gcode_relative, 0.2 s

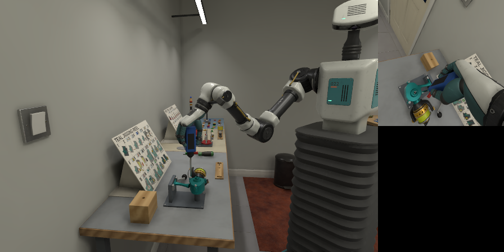R 599 -329 1050, -1 -1 -100, 97 -25 -1, 34, tips 23 23 124, 20 74 125, 3 71 125, -13 68 121, -28 69 109. Base. Camera 1112 338 1300, -59 -78 -21, -79 61 -2

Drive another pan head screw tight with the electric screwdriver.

G91 G1 X0.4 Y-0.9 Z-1.0 A0.0 B0.0 C0.0 S18.9
M100 (thumb) -1.1 0.0 0.0
M100 (ring) 0.3 -1.8 0.7
